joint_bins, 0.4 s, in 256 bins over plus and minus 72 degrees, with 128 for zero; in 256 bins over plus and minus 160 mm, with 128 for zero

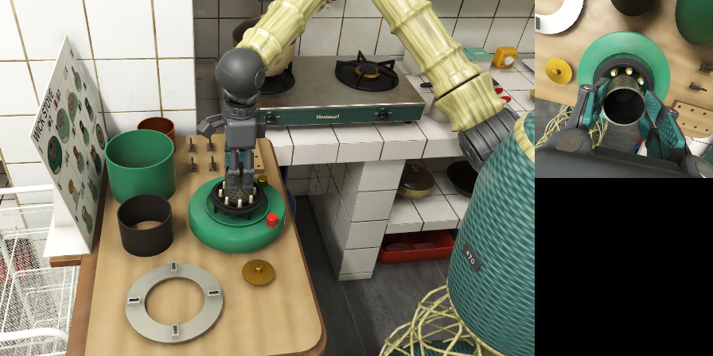R joints 144 43 44 114 -57 -74 50, 644 -221 149, 0 0 -100, 0 -100 0, 54. Torso joints 500. Camera 756 587 800, -16 -76 -63, -98 16 6

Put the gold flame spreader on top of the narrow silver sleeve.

128 128 128 128 128 128 128 154 128
